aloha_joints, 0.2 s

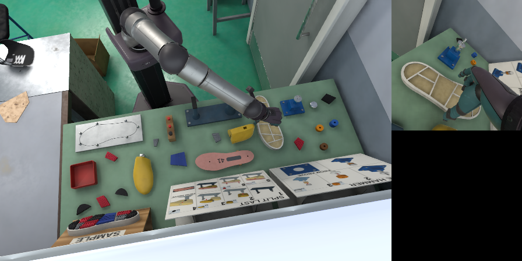R joints -1 70 33 65 1 28 -61, 650 292 905, 0 0 -100, 38 92 0, 70, tips 15 -11 123, 15 104 124, 6 44 74, -10 40 67, -22 39 60. Torso joints 780. Base. Camera 878 -188 1999, -32 15 -93, 56 83 -6
[-0.014, 1.228, 0.577, 1.126, 0.022, 0.487, -1.068, 0.73, 0.015, -0.011, 0.123, 0.015, 0.104, 0.124, 0.006, 0.044, 0.074, -0.010, 0.040, 0.067, -0.022, 0.039, 0.060, 0.780, 0.000, 0.000, 0.000]

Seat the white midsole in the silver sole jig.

[-0.013, 1.260, 0.579, 1.115, 0.018, 0.472, -1.083, 0.74, 0.015, -0.012, 0.123, 0.015, 0.104, 0.124, 0.006, 0.044, 0.074, -0.010, 0.040, 0.067, -0.021, 0.039, 0.060, 0.780, 0.000, 0.000, 0.000]
